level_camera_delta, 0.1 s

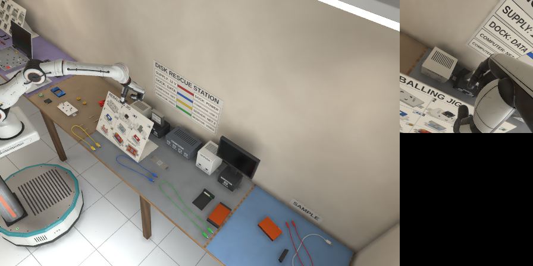R -307 1259 1381, -17 97 -17, 69 24 68, 27, tips 24 33 154, 23 100 157, 9 62 106, -14 57 94, -30 56 85. Base. Camera 1550, 8 73 68, 99 -11 0

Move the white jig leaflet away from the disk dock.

R498527492500502500501t500500500i500500500m500500500r500500499l501500499 B500500500
